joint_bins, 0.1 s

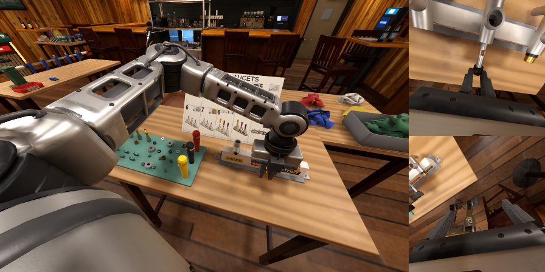R joints 118 61 -89 107 112 -111 50, 377 -282 311, 0 0 -100, 0 -100 0, 110. L joints 98 20 -106 101 93 -72 98, 412 23 87, 3 -5 -100, 30 -95 6, 17. Torso joints 461. Base. Head 34 42. Camera 109 47 461, 61 42 -67, 57 -82 0

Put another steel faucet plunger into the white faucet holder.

128 128 128 128 128 128 128 255 127 128 129 122 129 127 122 0 128 128 128 128 128 128
